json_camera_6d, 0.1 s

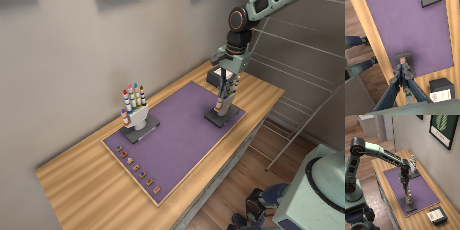R 206 -93 704, 0 66 75, -67 -56 49, 1. Base. Camera 658, 0 -66 -75
{"arm": {"position": [0.206, -0.093, 0.704], "rotation": [-0.741, 0.500, -0.447, -0.671, -0.557, 0.489], "gripper": 0.001}, "base": [0.000, 0.000, 0.000]}

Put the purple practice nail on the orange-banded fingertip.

{"arm": {"position": [0.206, -0.090, 0.707], "rotation": [-0.741, 0.500, -0.447, -0.671, -0.557, 0.489], "gripper": 0.000}, "base": [0.000, 0.000, 0.000]}
